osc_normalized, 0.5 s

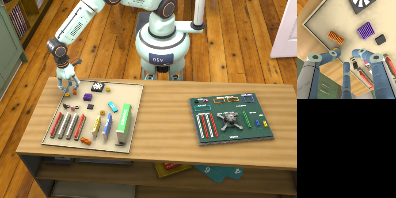R 424 -448 90, 0 1 -100, 94 34 1, 30, tips 0 -23 147, 20 11 146, -20 12 147. Base. Camera 1473 85 1176, -67 -9 -74, -8 100 -4

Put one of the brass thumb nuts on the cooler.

[-0.039, -0.209, -0.228, -0.001, -0.003, -0.033, 0.58, 0.000, 0.000, 0.000, 0.000, 0.000, 0.000, 0.000, 0.000, 0.000, 0.000, 0.000, 0.000]
